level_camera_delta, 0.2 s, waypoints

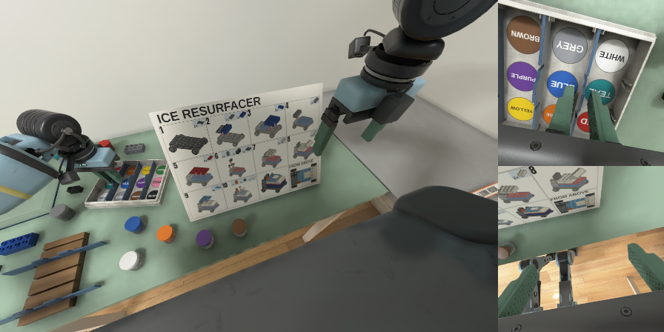R 189 234 236, 0 100 0, 95 0 33, 110. L -426 446 282, 0 100 0, -100 0 -5, 18. Base. Camera 477, 0 80 60, 100 0 0

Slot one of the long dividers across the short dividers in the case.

L500499500500500500500 B500500500
